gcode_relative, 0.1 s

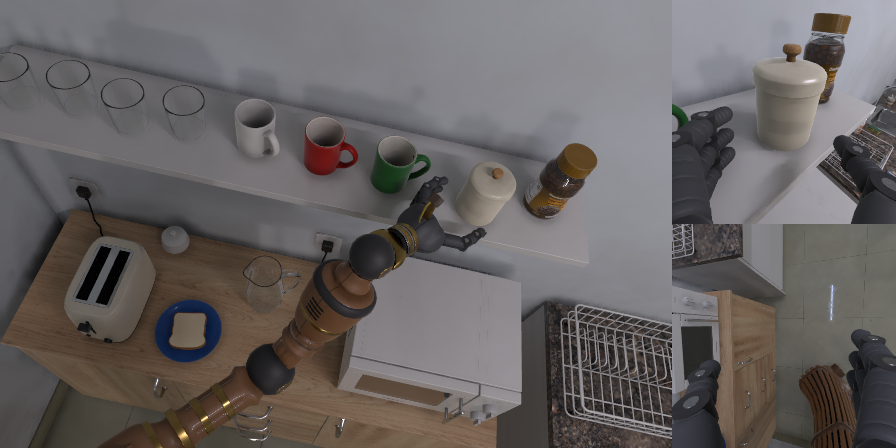R 419 -370 513, 41 1 -91, -62 -73 -28, 126, tips 0 -75 145, 23 74 147, 0 74 147, -23 74 147. L 851 274 774, 97 4 -24, 5 -100 0, 101, tips 0 60 145, 23 -58 147, 0 -59 147, -23 -59 147. Camera 285 31 1574, 37 36 -86, 82 -56 12

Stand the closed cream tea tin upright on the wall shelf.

T2 G91 G1 X-21.5 Y-4.9 Z0.6 A0.0 B0.0 C0.0 S102.5
